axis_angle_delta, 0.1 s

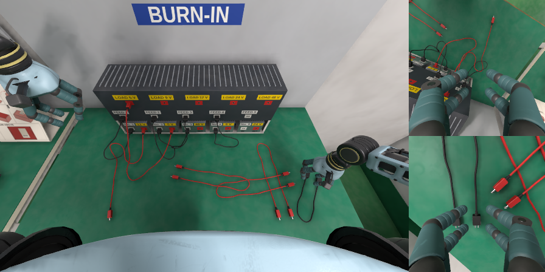R 325 -422 50, 1 0 -100, 53 85 0, 30, tips 19 -23 131, 19 23 131, -19 23 131, -19 -23 131. L 389 349 348, 0 0 -100, -42 91 0, 29, tips 19 23 131, 19 -23 131, -19 -22 131, -19 23 131. Base. Head 0 57. Camera 123 0 649, 55 0 -84, 0 -100 0

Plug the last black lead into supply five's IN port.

right position: 0.0 -0.1 -0.8; gripper: 2.9; thumb: 0.0 0.0 0.0; index: 0.0 0.0 -0.1; middle: 0.0 0.0 0.0; ring: 0.0 0.0 0.0
left position: 0.0 0.0 0.0; gripper: 2.9; index: 0.0 0.0 0.0; middle: 0.0 0.0 0.0; ring: 0.0 0.0 0.0
base: 0.0 0.0 0.0
